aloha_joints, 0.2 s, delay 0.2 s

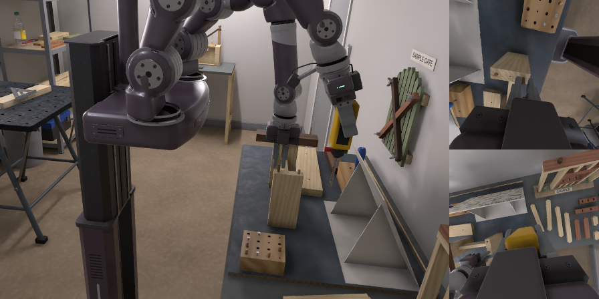R joints 0 17 5 115 1 20 0, 494 -188 1290, 38 1 -92, -1 -100 -1, 46. L joints -24 37 25 106 -1 12 -67, 377 48 1075, 1 0 -100, -100 3 -1, 14. Torso joints 963. Base. Camera 280 -1007 1572, -6 91 -41, 99 9 6
[-0.421, 0.648, 0.433, 1.850, -0.011, 0.203, -1.166, 0.15, -0.003, 0.288, 0.095, 2.012, 0.012, 0.352, -0.001, 0.49, 0.963, 0.000, 0.000, 0.000]

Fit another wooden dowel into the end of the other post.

[-0.419, 0.626, 0.424, 1.860, -0.010, 0.224, -1.168, 0.15, -0.003, 0.288, 0.094, 2.011, 0.011, 0.354, 0.000, 0.39, 0.963, 0.000, 0.000, 0.000]
